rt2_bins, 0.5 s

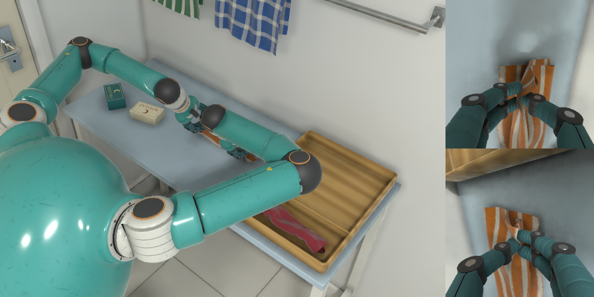R 581 -87 41, 56 -1 -83, -83 1 -56, 0, tips 0 -8 146, 12 4 147, -12 4 147. L 581 89 42, 56 -1 -83, 83 -1 56, 0, tips 0 8 145, 12 -5 146, -12 -4 146. Base. Camera -224 -683 966, 56 47 -68, 65 -76 1

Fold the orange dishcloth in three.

0 122 128 123 128 126 128 255 128 128 128 128 128 128 128 128 128 121 128 123 127 123 129 255 128 128 128 128 128 128 128 128 128 128 128 128
